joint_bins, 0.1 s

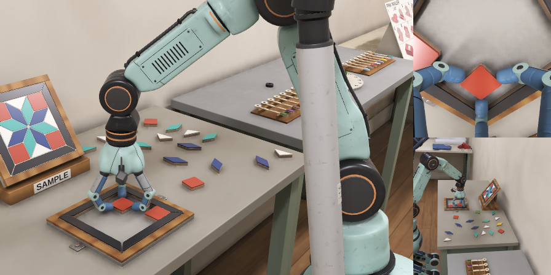R joints -32 9 112 -8 49 22, 357 219 10, 1 1 -100, 97 26 1, 45, tips 0 -32 133, 26 14 132, -27 14 133. Torso joints 123. Base. Camera -327 895 597, 53 -75 -40, -80 -59 5

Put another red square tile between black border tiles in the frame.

122 127 129 111 129 145 81 128 128 128 128 128 128 128 128 128 128 128 128 128
